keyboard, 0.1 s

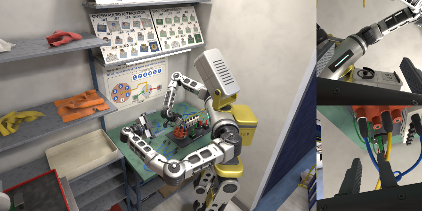R 185 863 1173, 65 66 37, -49 0 87, 26. L -5 631 875, 72 13 68, -39 -74 55, 110. Base. Camera 1043, 0 52 86, 100 1 0

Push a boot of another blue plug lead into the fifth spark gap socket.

R> a11 r4 s5
